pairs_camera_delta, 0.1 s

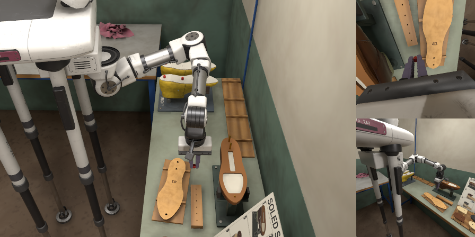R 58 164 1184, 1 75 66, -100 0 2, 9. Base. Camera 1041, 0 -74 -67

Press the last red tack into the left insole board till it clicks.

position x=-4 y=-54 z=+43 rotation rx=+0.3 ry=-0.2 rz=+0.3 grip=-9 | base forward=+0 left=+0 turn_left=+0.0
